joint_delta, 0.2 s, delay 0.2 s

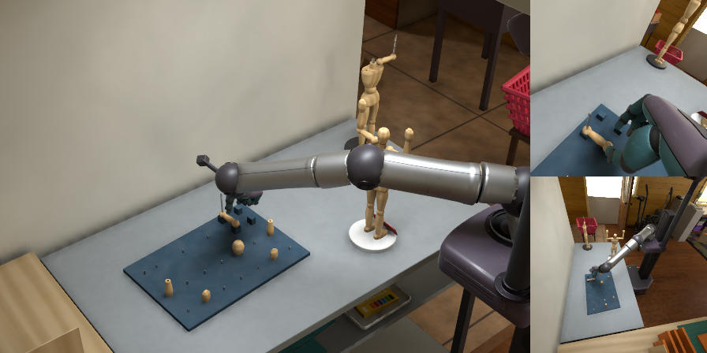R joints -46 83 -27 31 -14 70 125, 690 338 108, 28 9 -96, 30 -95 0, 16, tips 15 25 124, 15 69 126, 6 43 74, -10 40 66, -21 39 59. Torso joints 689. Base. Camera -703 1328 1517, 62 -49 -61, -62 -79 0

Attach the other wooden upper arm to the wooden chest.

R508542501468505502524499t500501500i500500500m500500500r500500500l500500500 B500500500
